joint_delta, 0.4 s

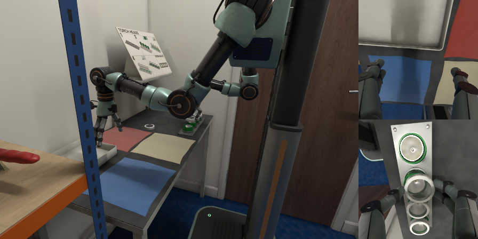R joints -14 9 117 10 -102 7, 337 -271 823, 0 0 -100, 100 -5 0, 54, tips 0 -34 145, 12 37 147, -12 37 147. L joints 25 0 82 0 -106 90, 544 238 880, 0 0 -100, 0 -100 0, 126, tips 0 75 145, 12 -74 147, -12 -74 147. Torso joints 785. Base. Camera 58 830 1216, 29 -89 -34, -95 -32 3

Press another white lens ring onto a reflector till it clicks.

R485488508483504491485t500508498i500495499m500494499
